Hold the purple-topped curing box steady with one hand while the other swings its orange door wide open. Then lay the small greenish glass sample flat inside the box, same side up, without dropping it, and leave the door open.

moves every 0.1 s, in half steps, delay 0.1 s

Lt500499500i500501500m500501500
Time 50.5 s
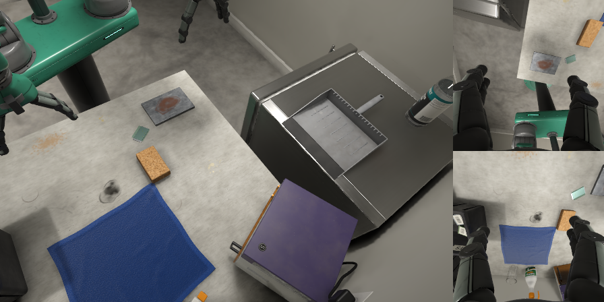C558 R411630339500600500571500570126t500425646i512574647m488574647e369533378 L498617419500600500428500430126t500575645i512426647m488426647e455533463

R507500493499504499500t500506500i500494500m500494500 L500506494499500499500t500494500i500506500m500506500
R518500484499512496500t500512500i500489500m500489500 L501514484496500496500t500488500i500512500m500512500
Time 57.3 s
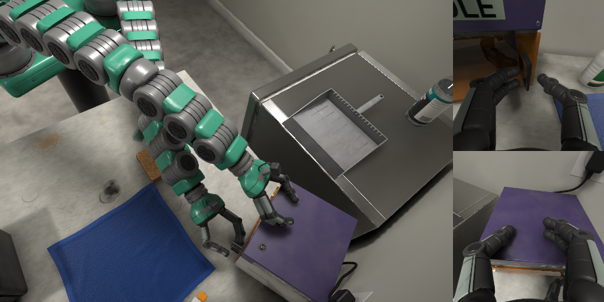C558 R553651305575546453454486412047t500468645i512532647m488533646e448604369 L522682290560536428423500436028t500523646i512479646m488479646e460645399

Rm500499501 Lt500495500i500505500m500505500
Lt500495500i500506500m500506500
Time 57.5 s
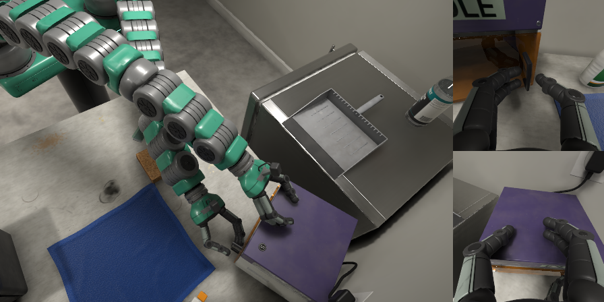C558 R553651305575546453454486412047t500468646i512532647m488532646e448604369 L522682290560536428423500436021t500520646i512481647m488481647e460645399

Lt500495500i500506500m500506500
Lt500495500i500506500m500506500
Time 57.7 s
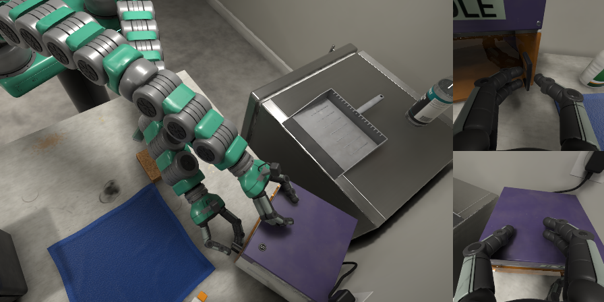C558 R553651305575546453454486412047t500467646i512532647m488532647e448604369 L522682290560536428423500436016t500517646i512484647m488484647e460645399

Rt500497500 Lt500495500i500506500m500506500
Lt500495500i500506500m500506500
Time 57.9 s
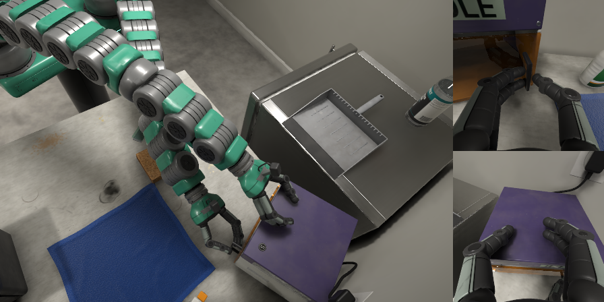C558 R553651305575546453454486412047t500467646i512532647m488532647e448604369 L522682290560536428423500436009t500514646i512488647m488488647e460645399

Lt500495500i500506500m500506500
Lt500499499i500503499m500502499
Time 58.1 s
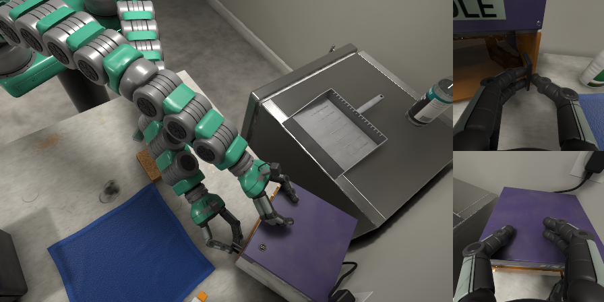C558 R553651305575546453454486413047t500467645i512532647m488532647e448604369 L522682290560536428423500436004t500512646i512491647m488490648e460645399

Lt500497498i500502498m500504497
Lt500494496i500504497m500507496
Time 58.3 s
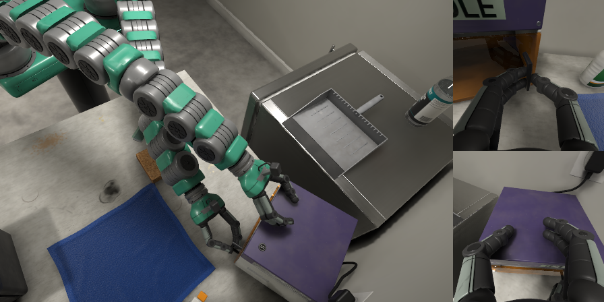C558 R553651305575546453454486413047t500467645i512532647m488532647e448604369 L522682290560536428423500436003t500511646i512493647m488490648e460645399

Lt500491496i500505497m500508496
Li500504498m500508497
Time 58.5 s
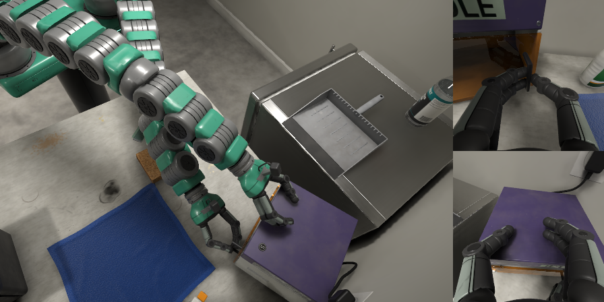C558 R553651305575546452453486413047t500467645i512532647m488532647e448604369 L522682290560536428423500436001t500510645i512494645m488490647e460645399

Rt500496501 L497500503500502500500i500503499
L492496509501504501500
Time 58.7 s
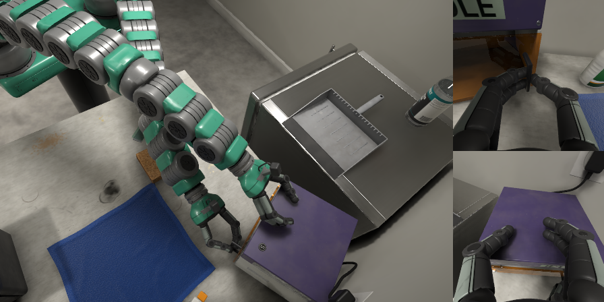C558 R553651305575546452453486413047t500467645i512532647m488532647e448604369 L522682290560536428423500436000t500510644i512495645m488490646e460645399

L485496516501508501500
L476496527503512503500
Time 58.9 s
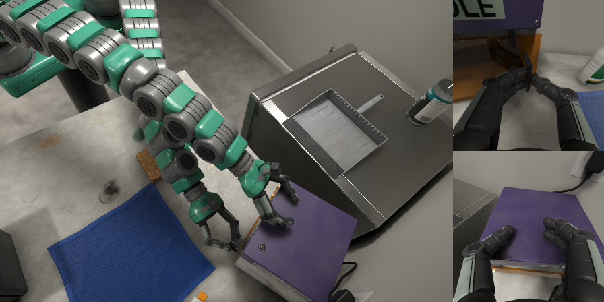C558 R553651305575546453454486413047t500467646i512532647m488532647e448604369 L521682291558536427422500437000t500509644i512495645m488491646e461645400

Rm500501500 L471500538504516504500t500496498i500502499
Rt500496500m500501500 L469498545504518504500
